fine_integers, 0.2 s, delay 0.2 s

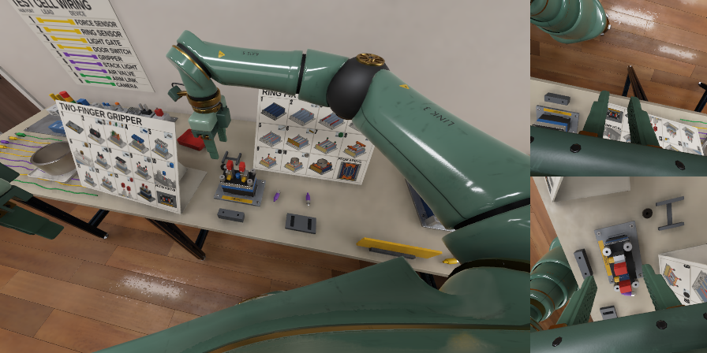R 512 16 215, 1 -1 -100, 91 -42 1, 60. L 306 285 297, -1 0 -100, 43 90 0, 25. Base. Camera 125 -18 555, 59 -15 -80, -25 -97 0
51208,1586,21515,26408,16872,42,5976,30580,28485,29688,-6871,-30593,59,2548,0,0,0

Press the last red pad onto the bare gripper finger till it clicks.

done
